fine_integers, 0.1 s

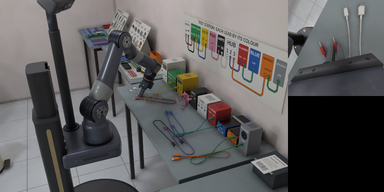R 399 300 815, -32 27 -91, 65 76 0, 10. Base. Camera -89 -1303 1638, 27 85 -45, 95 -32 -4
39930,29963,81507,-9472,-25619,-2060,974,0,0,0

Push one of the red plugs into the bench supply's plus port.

39913,29854,82928,-9470,-25606,-1945,0,3,-8,0
